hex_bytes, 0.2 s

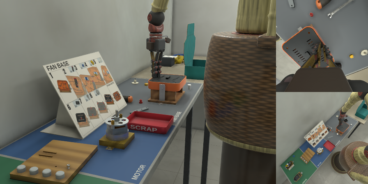R 88 295 1398, 0 100 0, -64 0 77, 7. Base. Camera 414, 0 27 96, 100 0 0

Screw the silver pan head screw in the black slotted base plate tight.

8048138008137F3BD1FF2800800800
